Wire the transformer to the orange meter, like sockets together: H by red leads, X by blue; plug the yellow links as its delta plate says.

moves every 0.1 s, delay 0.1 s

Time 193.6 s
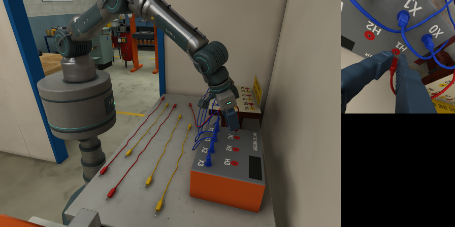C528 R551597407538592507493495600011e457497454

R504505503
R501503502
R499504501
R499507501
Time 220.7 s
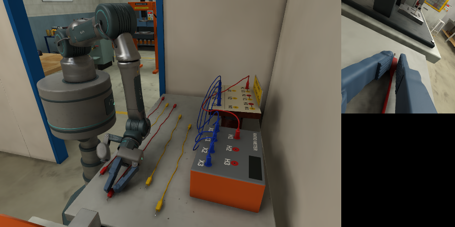C528 R449629368472536411404485524011e453514440

R505454502500513498500
R511445503500517496500
R516442505501520495500
R522442508503522493500
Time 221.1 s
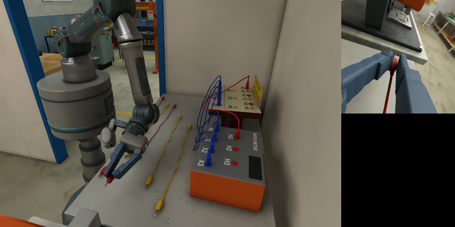C528 R451612368459537417409488539011e452500446

R527446510504523491500
R532451513505524489500
R536455515506523487500
R541459517507522485500
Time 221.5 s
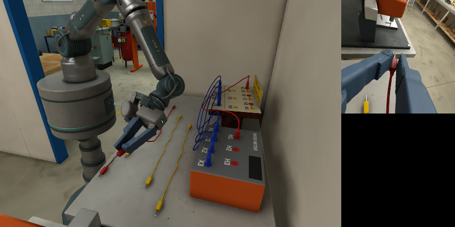C528 R460593371443546432422495563011e452489454

R544463519508521483500
R546468520510521480500
R548471521510519478500
R551474521510517477500
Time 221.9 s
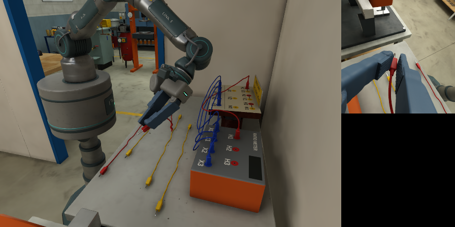C528 R481576380439569461448502585011e453488457

R554478521510516475500
R556482519510515474500
R558486517510513473500
R560492513510511472500
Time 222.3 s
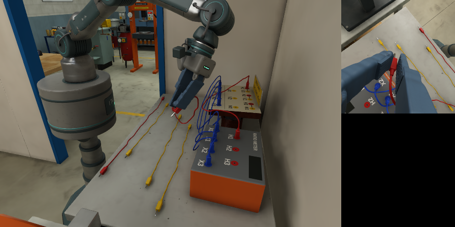C528 R503566388461591484469504595011e454491455

R562498509509510472500
R559509504508509473500
R554522501507508474500
R543538499506507474500
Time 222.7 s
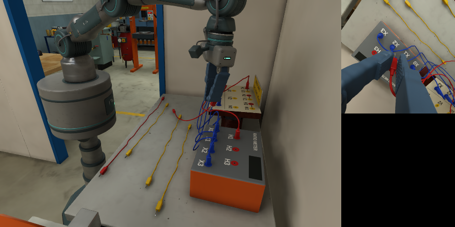C528 R529565391496600499483500599011e457500451

R532548499505506475500
R519550499504505479500
R510545500503504483500
R503536500501503490500
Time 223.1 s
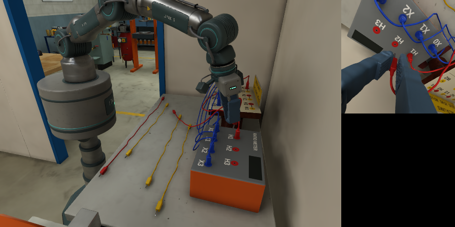C528 R544583391529595506490497599011e455501448

R499528500500502495500
R498519501
R497512501
hold
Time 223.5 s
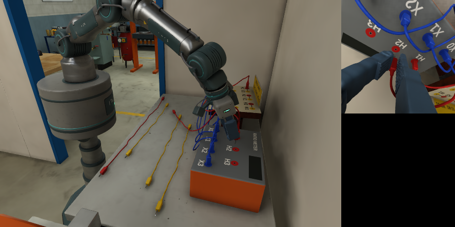C528 R546594390539592506492496600011e454503446

hold
hold
R499499501
hold
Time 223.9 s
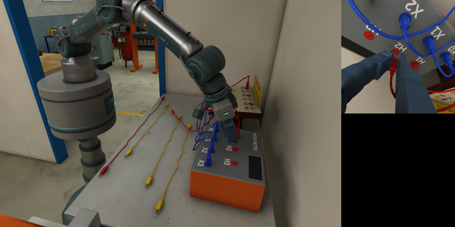C528 R545596390539592506493496600011e454503446

hold
hold
R500502502
R502507503
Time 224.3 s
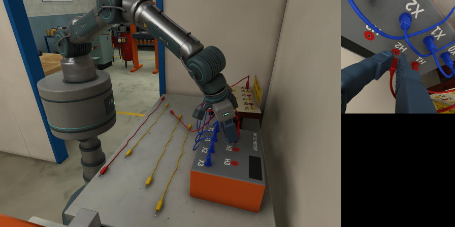C528 R546597390538592506493496600011e454503446

R504508504
R504505503
R501503502
R499504501
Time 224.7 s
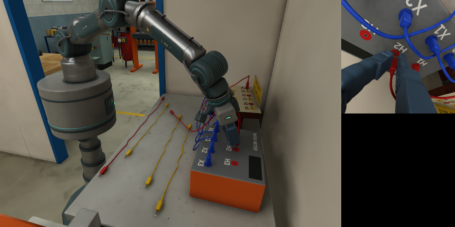C528 R548600391538592506493496600011e456506446

R498505501
R498505501
R498504501
hold
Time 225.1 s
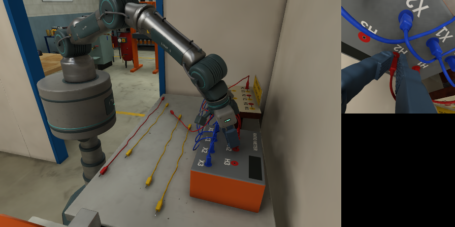C528 R548602391539592506493497600011e456507446

hold
hold
R498505502
R498509502
R498513502
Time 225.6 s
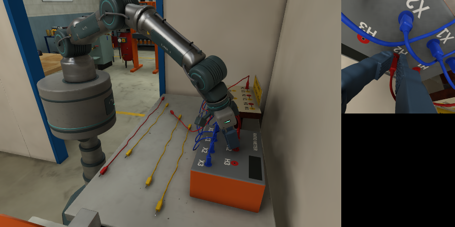C528 R548603391539592506493497600011e456508446

R498515502
R498514502
R498513502
R498514502
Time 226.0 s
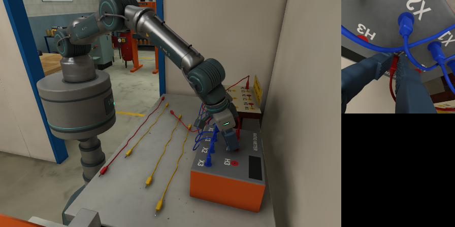C528 R548604391540591506493497600011e456509445

R498513502
R498507502
R498502502
R498499502
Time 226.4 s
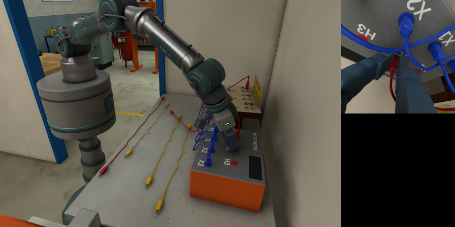C528 R548604391540592506493497600011e456509445

R498497502
hold
hold
hold
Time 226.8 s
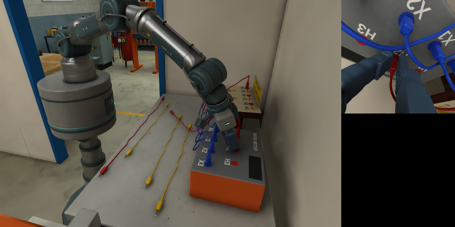C528 R548604391539592506493497600011e456509446

R498497502500500500510
R498497502500500500509
hold
hold
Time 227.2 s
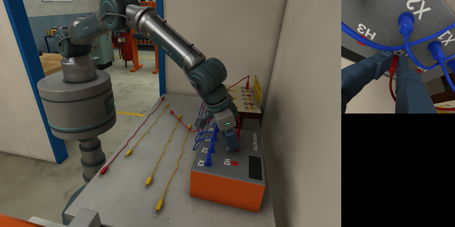C528 R547604391539592506493497600018e456508446

hold
R499499502
R499497502
R497489502
